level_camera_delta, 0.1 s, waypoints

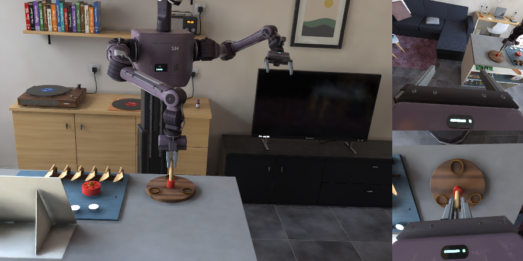R -60 733 1508, 0 100 0, 99 0 10, 15. L 447 435 2033, -1 53 -85, -100 -5 -2, 110. Base. Camera 855, 2 36 93, 100 -5 0

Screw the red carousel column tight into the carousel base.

R501500499500499500512 L500500500500500500500 B500500500
